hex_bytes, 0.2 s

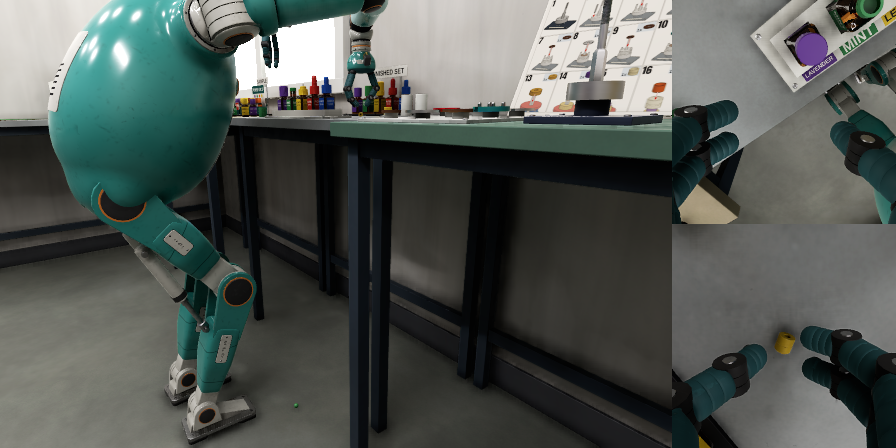R 82 -22 1331, 0 100 0, -97 0 -23, 22, tips 0 -20 145, 12 19 146, -12 19 146. L -215 -154 1410, 0 100 0, -7 0 -100, 60, tips 0 40 146, 12 -37 147, -12 -38 147. Base. Camera 883, 0 28 96, 100 2 0

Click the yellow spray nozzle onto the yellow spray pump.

79A7F17EF8107EB9C5D3080080080080080080080080080080080080080080080085B800800800800800800800800800800800800
